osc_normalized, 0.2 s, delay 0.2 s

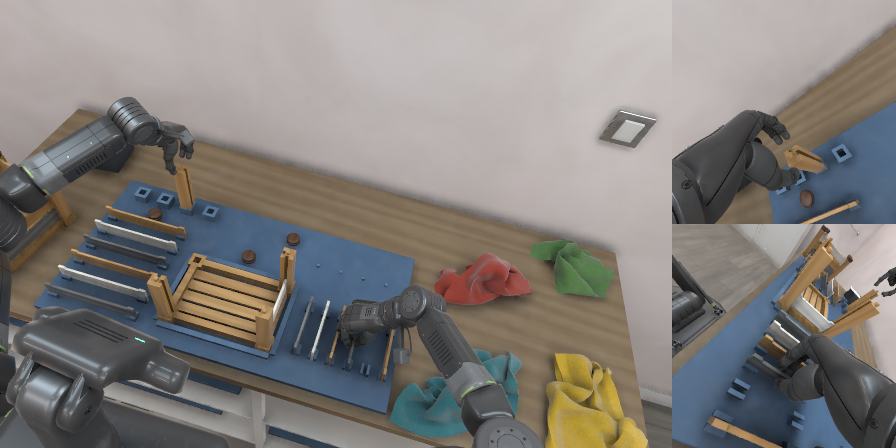R 443 -278 49, 0 0 -100, 1 100 0, 1, tips 15 38 125, 25 54 126, 6 55 125, -10 42 56, -22 42 51. L 696 239 200, 0 0 -100, -100 0 0, 46, tips 15 -16 124, 24 -77 126, 6 -77 126, -10 -40 66, -21 -39 60. Base. Camera -29 -242 1003, 64 7 -77, 24 -96 11

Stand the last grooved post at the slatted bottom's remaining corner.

[0.001, -0.001, 0.073, 0.000, 0.000, 0.000, 1.00, 0.000, 0.000, 0.000, 0.000, 0.000, 0.000, 0.000, 0.000, 0.000, 0.000, 0.000, 0.000, 0.000, 0.000, 0.000, 0.002, 0.004, -0.084, 0.000, 0.000, 0.000, 0.80, 0.000, -0.040, 0.000, 0.000, 0.023, 0.000, 0.000, 0.023, 0.000, 0.000, 0.000, 0.000, 0.000, 0.000, 0.000, 0.000, 0.000, 0.000]
